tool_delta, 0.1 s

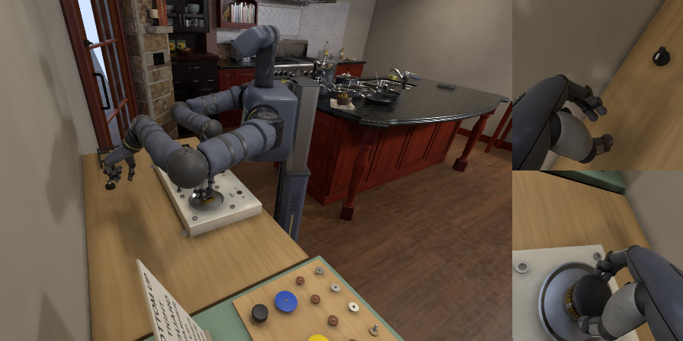R -151 548 783, 0 100 0, -25 0 -97, 55, tips 15 12 125, 24 82 125, 6 82 125, -10 42 56, -22 42 51. L -435 504 782, 0 100 0, 100 0 7, 26, tips 15 -27 124, 23 -68 126, 6 -67 125, -10 -40 66, -22 -39 60. Base. Camera 645, 3 50 87, 100 -5 0

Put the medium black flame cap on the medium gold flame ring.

R500500507500500500485t501518498i499492500m500491498r499500500l501499501 L500500500500500500501t500500500i500500500m500500500r500500501l501500500 B500500500
